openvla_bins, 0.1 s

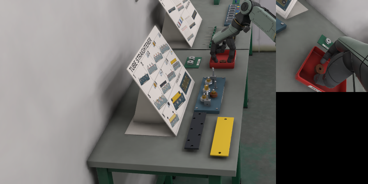R 387 -149 2105, 11 88 46, -96 -2 27, 23, tips 19 27 149, 19 86 150, 8 53 82, -14 51 73. Base. Camera 1749, -11 -88 -46

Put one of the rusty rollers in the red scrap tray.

128 128 128 128 128 128 51 128 128 128 128 128 127 128 128 130 129 127 129 128 128 128
